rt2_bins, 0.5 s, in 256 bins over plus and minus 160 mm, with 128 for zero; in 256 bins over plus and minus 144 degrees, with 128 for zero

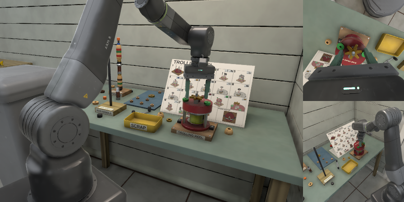R 599 -57 166, 0 0 -100, -65 76 0, 64. Base. Camera -113 -454 417, 70 63 -33, 67 -74 2

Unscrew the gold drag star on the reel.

0 128 128 128 128 128 109 197 128 128 128
